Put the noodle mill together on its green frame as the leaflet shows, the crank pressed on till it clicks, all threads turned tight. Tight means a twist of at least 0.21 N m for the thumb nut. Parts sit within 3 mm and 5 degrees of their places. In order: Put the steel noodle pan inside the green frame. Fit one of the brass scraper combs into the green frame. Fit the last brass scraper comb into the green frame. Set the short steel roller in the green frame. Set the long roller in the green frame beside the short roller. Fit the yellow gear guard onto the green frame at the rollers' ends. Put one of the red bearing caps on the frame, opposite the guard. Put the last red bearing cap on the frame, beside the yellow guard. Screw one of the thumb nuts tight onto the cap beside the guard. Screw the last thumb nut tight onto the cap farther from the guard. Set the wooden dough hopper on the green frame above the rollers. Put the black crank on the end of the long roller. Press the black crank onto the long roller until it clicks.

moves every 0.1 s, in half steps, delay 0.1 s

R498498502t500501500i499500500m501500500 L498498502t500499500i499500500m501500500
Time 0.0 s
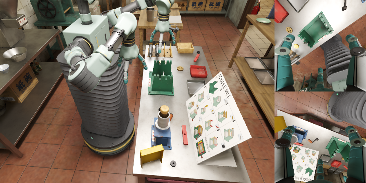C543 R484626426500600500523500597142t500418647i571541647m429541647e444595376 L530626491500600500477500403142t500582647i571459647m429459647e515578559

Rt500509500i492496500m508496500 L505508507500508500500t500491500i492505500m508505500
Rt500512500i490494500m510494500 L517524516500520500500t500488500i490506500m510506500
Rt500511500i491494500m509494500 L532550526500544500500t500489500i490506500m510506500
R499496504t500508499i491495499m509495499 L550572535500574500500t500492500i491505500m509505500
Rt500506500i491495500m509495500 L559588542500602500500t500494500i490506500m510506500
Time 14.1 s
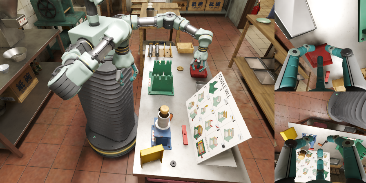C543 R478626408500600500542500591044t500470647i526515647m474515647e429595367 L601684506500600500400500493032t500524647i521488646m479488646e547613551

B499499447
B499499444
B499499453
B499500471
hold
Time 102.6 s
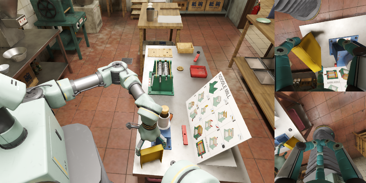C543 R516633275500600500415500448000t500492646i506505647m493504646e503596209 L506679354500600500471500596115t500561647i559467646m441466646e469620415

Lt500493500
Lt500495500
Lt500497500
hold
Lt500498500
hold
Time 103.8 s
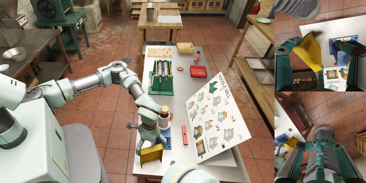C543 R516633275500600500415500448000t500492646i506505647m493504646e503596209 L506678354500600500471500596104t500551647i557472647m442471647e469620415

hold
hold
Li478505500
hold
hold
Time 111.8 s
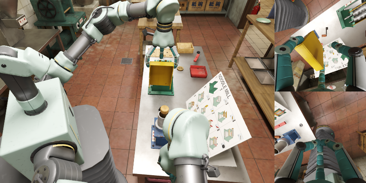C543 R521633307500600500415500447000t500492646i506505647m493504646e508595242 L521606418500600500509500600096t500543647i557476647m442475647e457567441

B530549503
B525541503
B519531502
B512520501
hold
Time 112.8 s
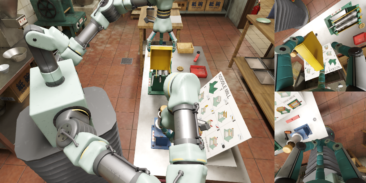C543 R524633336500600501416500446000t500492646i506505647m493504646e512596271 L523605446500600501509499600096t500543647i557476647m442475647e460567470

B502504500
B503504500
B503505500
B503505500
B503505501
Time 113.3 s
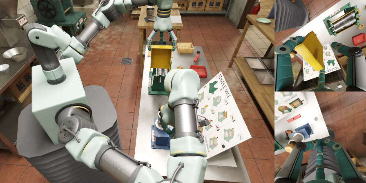C543 R525633340500600500416500446000t500492646i506505647m493504646e513596274 L524605450500600500509500600096t500543647i557476647m442475647e460567473

B503505501
B504506501
B504507500
B505507500
B505508500
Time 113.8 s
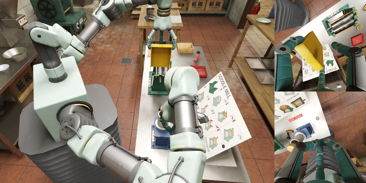C543 R525633343500600500416500446000t500492646i506505647m493504646e513596277 L524605453500600500508500600096t500543647i557476647m442475647e460567476

B505508501
B505508501
B505508501
B505509500
B505510500
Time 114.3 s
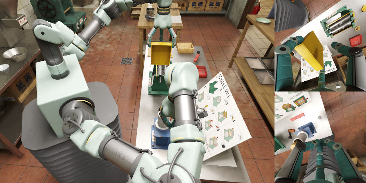C543 R526633348500600500416500446000t500492646i506505647m493504646e514596282 L525605458500600500508500600096t500543647i557476647m442475647e460567481

B506510500
B506510501
Ri496498497 B506510501
B506510501
B506510500
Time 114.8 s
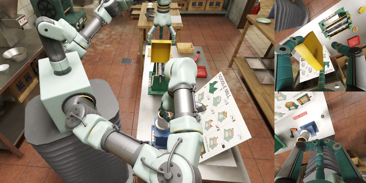C543 R527633354500600500416500445000t500492646i506505647m493504646e515596288 L525605464500600500508500600096t500543647i557476647m442475647e461567487

B506510500
B506510500
B507510501
B507510501
B506510501
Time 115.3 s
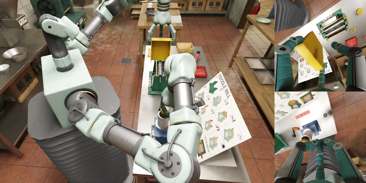C543 R527633360500600500416500445000t500492646i506505646m493504646e516596294 L525605470500600500508500600096t500543647i557476647m442475647e461567493

B506510501
B506510501
B506510500
B505509500
B505509500
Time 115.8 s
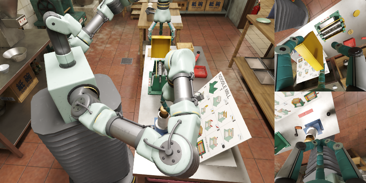C543 R528633366500600500416500445000t500492646i506505646m493504646e517596300 L526605476500600500508500600096t500543647i557476647m442475647e462567499

B506509501
B506509501
B505508501
B504508500
B505508500
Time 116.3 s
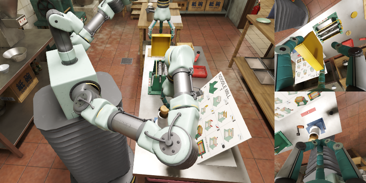C543 R529633371500600500416500445000t500492646i506505646m493504646e517596306 L526605481500600500507500600096t500543647i557476647m442475647e462567504

B505507500
Ri495498498 B504507501
B503506501
B503506500
B504505500
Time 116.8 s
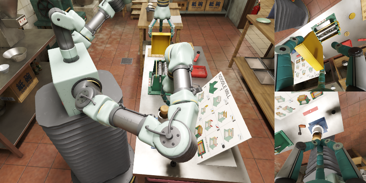C543 R529633375500600500417500445000t500492646i506505647m493504646e518596310 L527605486500600500507500600096t500543647i557476647m442475647e462567508

B503505500
B503504500
B502504500
B502503500
B501503501
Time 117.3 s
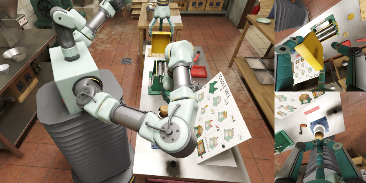C543 R529633379500600500417500445000t500492646i506505647m493504646e518596313 L527605489500600500507500600096t500543647i557476647m442475647e463567511

hold
B501502500
hold
B502503500
B507511501
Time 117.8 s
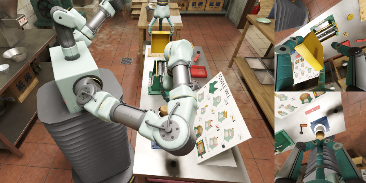C543 R529633380500600500417500445000t500492646i506505647m493504646e518596314 L527605490500600500507500600096t500543647i557476647m442475647e463567512

B515524501
B521534502
B520534502
B514524502
hold
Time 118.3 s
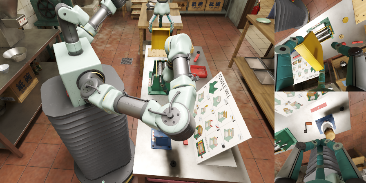C543 R531633394500600500417500444000t500492646i506505647m493504646e521595329 L528606505500600500507500600096t500543647i557476647m442475647e463567526

hold
hold
hold
hold
hold
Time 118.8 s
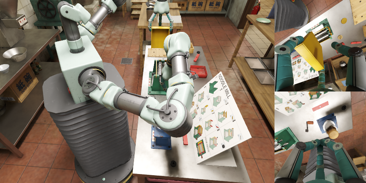C543 R531633394500600501417501445000t500492646i506505647m493504646e520596330 L527605504500600501507499600096t500543647i557476647m442476647e463567528

hold
hold
hold
hold
hold
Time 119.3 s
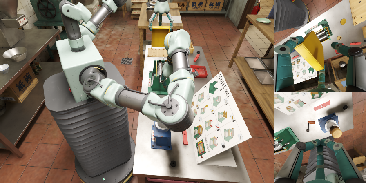C543 R531633398500600500417500444000t500492646i506505647m493504646e520596331 L528606508500600500506500600095t500543647i557476647m442476647e463567529

hold
hold
hold
L503504520
L514512536
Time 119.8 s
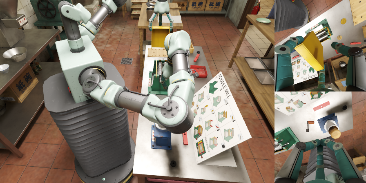C543 R531633397500600500417500444000t500492646i506505647m493504646e520596331 L528606507500600500507500600095t500543647i557476647m442476647e463567528

L526528565500502500500
L535544586
L537562596
L537576596
L531588584
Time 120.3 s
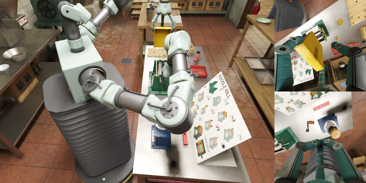C543 R531633396500600500417500444000t500492646i506505647m493504646e520596331 L533610516500600500507500600095t500543647i557476647m442476647e466572530

L526596567
L517594546500502500500
L512586528
L506568515
L503550506
